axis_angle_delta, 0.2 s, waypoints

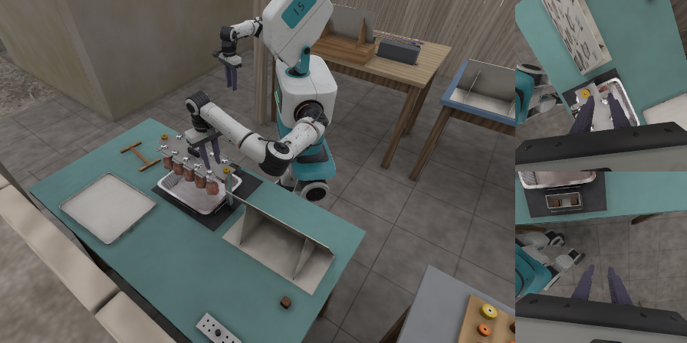R 340 -270 304, 0 1 -100, 57 -82 0, 33. L 427 300 313, -6 -1 -100, 85 52 -6, 33. Base. Camera 330 1149 1091, -6 -71 -70, -100 9 -1

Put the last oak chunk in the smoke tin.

right position: 0.1 0.1 0.0; rotation: -0.79 0.62 0.03 0.1
left position: 0.0 0.1 -0.1; rotation: -0.96 0.27 -0.03 0.1
base: 0.8 0.0 4.4
